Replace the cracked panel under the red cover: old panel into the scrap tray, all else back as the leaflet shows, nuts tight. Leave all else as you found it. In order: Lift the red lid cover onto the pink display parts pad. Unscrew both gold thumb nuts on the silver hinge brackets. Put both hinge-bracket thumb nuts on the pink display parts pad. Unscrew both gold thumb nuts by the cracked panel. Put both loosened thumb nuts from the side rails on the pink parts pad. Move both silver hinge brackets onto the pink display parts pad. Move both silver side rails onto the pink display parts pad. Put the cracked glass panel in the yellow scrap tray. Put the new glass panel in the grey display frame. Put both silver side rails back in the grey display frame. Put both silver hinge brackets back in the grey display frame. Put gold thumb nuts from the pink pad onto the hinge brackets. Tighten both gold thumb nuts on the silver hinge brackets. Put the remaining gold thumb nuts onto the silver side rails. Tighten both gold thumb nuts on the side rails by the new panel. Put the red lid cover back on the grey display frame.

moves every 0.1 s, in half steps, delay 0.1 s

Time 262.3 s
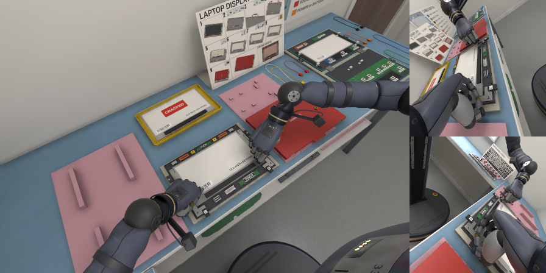C554 R542658343497600496431495428000t516535606i519556608m506543570r490540562l479540556e636605355 L485658305503600504436505423000t520465606i518443608m506456569r490460561l479460556e437602212

R502502500500582500500m500500497l500500498 L502502502502584498500i502512493m500500497r500499497l500499498
R502502498500584500500t503512494m500500497r500500497l500500498e543510472 L502502502500584500500e505506576
R502502496500584502500e532546458 L502502502500586500500t497488494m500500497r500499498l500499498
R502502496498586502500m500501497r500501498l500501498e518574449 L502500502500586500500
R502502496498592500500e496590448 L502502502500592500500
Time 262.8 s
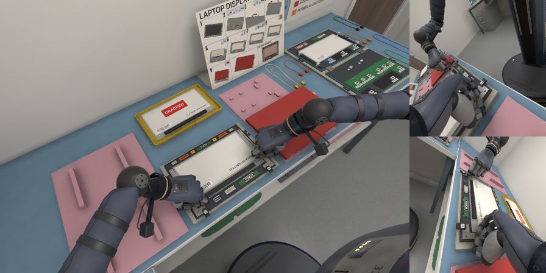C554 R543658344495600500401495489000t516535606i519556608m506543566r490540559l479540553e649607348 L485658304506600501402506482000t522465606i520444608m506456565r490459558l479460553e438604229

R500502496500598500500 L502502504500598500500m500499498r499499499l500499499
R500500498502574502500t505512494m500501499r499501499l500501499 L502500506498572500500
R498500498502534502500 L502500506498532500500
Lt494492494r500499499l500500499
Rr500501499
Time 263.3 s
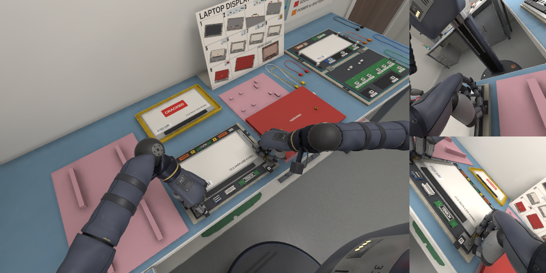C554 R543658344495600504420494559001t515535606i519556608m506545563r490541557l478542551e645625338 L485658304506600497415507552000t523462606i521444608m506455562r490458557l478458552e443604247

Lt496493495
L502500506500502500500t497497498i500504497
Lt500500501i500499500r500501501l500500501
L500500508500472502500t500502500i500498500
L500498508500428502500t500504500i500497500
L498498504502402500500t499506502i500496500e474500409
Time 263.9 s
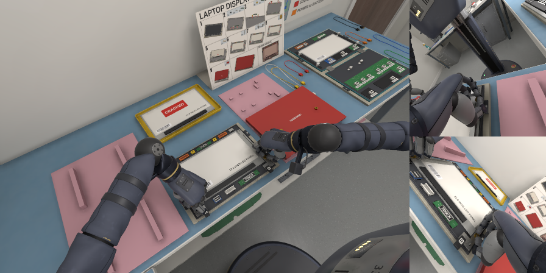C554 R543658344495600504420494559001t515535606i519556608m506545563r490542556l478542551e645625338 L486658304506600497414507551000t524462605i521444608m506455562r490458556l478458551e443604246

Rt506513494i502490495r500501499 L496498502502396500500
L496498498500394500500t499501500
L498498496500394498500t497500499i499499500m500501505r500500503l501502502
L498498496502400498500t495500499i498499500m500502507r500501503l500501503
L498500498502410500500m500501509l501502505
